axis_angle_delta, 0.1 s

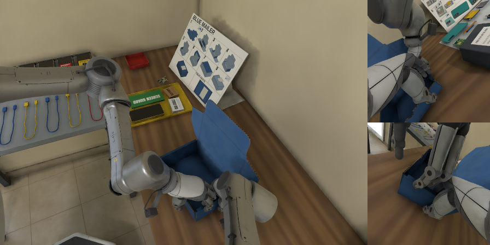R 641 -159 19, 0 0 -100, 3 100 0, 4, tips 17 38 134, 25 58 136, 6 60 135, -11 61 130. L 548 -152 89, 4 -1 -100, -92 40 -4, 57, tips 12 -13 134, 25 -88 135, 6 -86 134, -12 -89 131. Base. Camera 371 -407 795, 34 59 -74, 86 -50 -1

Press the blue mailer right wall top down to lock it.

right position: 0.0 0.0 -0.1; rotation: -0.65 0.74 -0.19 0.1; gripper: 0.0; thumb: -0.4 1.9 -0.7; index: -0.2 -1.1 -0.5; middle: -0.1 -0.7 -0.3; ring: 0.0 -0.2 -0.1
left position: -0.3 0.1 -2.3; rotation: 0.34 0.94 -0.04 2.6; gripper: 6.2; thumb: -0.1 0.0 0.0; index: 0.0 0.0 0.0; middle: 0.1 -0.8 0.6; ring: 0.0 0.0 0.0
base: 0.0 0.0 0.0
